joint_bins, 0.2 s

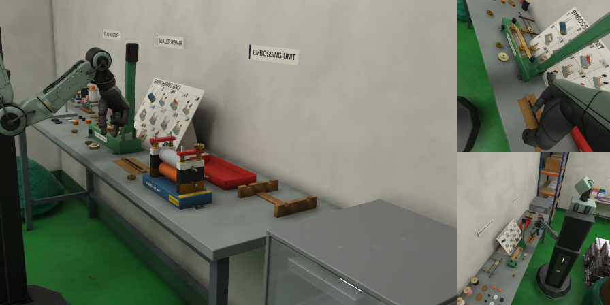R joints -84 6 122 10 -110 -35, 91 413 129, 22 -21 -95, -50 82 -29, 26, tips 19 25 149, 20 88 150, 8 53 90, -13 49 80. Torso joints 688. Base. Camera 1737 -220 534, -79 55 -26, 57 82 3

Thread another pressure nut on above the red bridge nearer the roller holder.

119 128 125 138 128 113 58 128 128 128 128 128 128 128 128 128 128 128 128 128 128 128 128
